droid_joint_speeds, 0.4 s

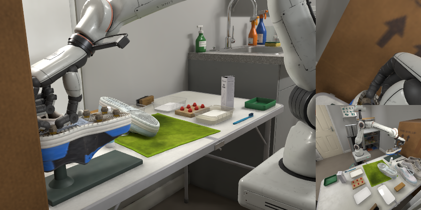R joints -42 17 92 28 51 -79, 457 531 857, 2 11 -99, 10 99 12, 2, tips 24 48 155, 26 81 157, 9 62 99, -14 58 88, -30 57 79. Torso joints 282. Base. Camera -164 844 1072, 66 -71 -24, -73 -68 -3

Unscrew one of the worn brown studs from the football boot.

[0.12, 0.65, -0.96, -0.44, 1.55, -1.50, 1.00, 0.001, 0.003, 0.000, 0.000, 0.000, 0.000, 0.000, 0.002, -0.002, -0.002, -0.001, -0.002, 0.000, 0.001, -0.004, 0.000, 0.000, 0.000, 0.000]
